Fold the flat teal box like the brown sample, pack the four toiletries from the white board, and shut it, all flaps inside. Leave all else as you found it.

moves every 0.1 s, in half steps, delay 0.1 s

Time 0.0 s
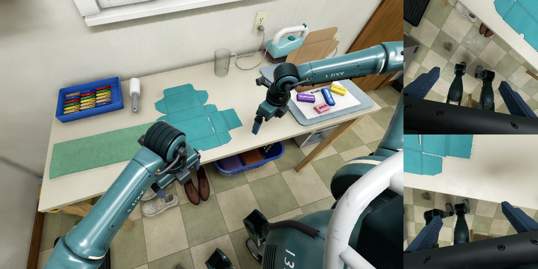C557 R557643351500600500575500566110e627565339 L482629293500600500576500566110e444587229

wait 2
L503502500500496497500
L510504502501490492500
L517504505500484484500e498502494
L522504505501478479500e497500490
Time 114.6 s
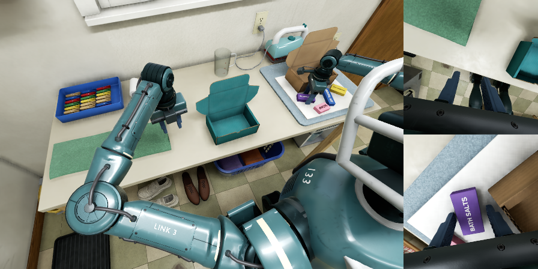C557 R625670410500600500517500599056e678606358 L472631339500600500592500540040e451588267

hold
hold
R502498499
hold
R500498500
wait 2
R500500500500500500495
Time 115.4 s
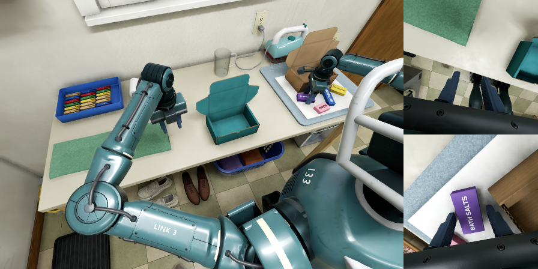C557 R625670410500600500517500599056e678606357 L472631339500600500592500540040e451588267

hold
hold
R500500500500500500495
hold
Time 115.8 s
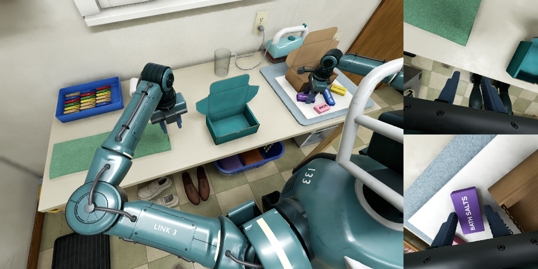C557 R625670410500600500517500599047e678606357 L472631339500600500592500540040e451588267

R500500500500500500495
hold
R500500500500500500495
hold
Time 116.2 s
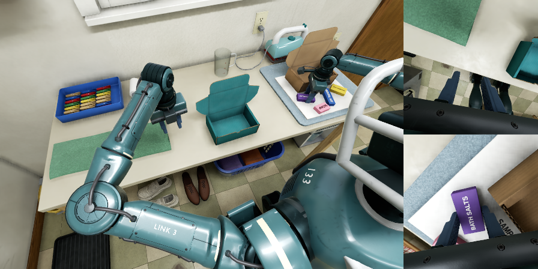C557 R625670410500600500517500599039e678606357 L472631339500600500592500540040e451588267

hold
R500498500
R500482500500500500495
R500460500
R500430497
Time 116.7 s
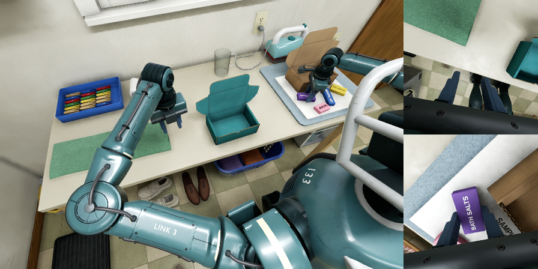C557 R625666410500600500517500599039e678605357 L472631339500600500592500540040e451588267

R497406493500502500500
R484390487500510500500
R464390480500520500500
R437400473500532500500e469462519
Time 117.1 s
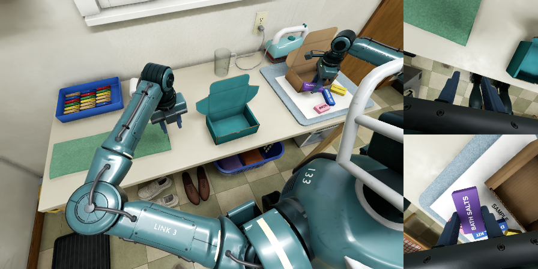C557 R622645407500600500524500597039e677600358 L472631339500600500592500540040e451588267

R416418462500540500500e454456526
R397448455500546500500
R386478451500546500500
R377494450498546501500
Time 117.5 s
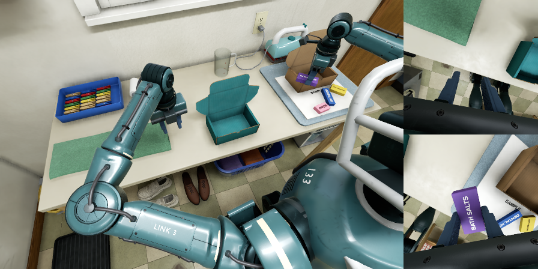C557 R605634400501600501549499587039e670594362 L472631339500600500592500540040e451588267

R376500448498546501500e419476534
R378500447500544500500e413474529
R378500447501544502500e405476525
R378500447501544502500e400478519
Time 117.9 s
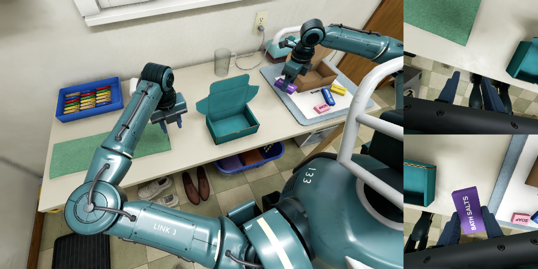C557 R579633389501600500574499568039e653589369 L472631339500600500592500540040e451588267

R379500448500544503500
R378500447500540500500
R381500447500534500500
R379506448501524502500e386488489
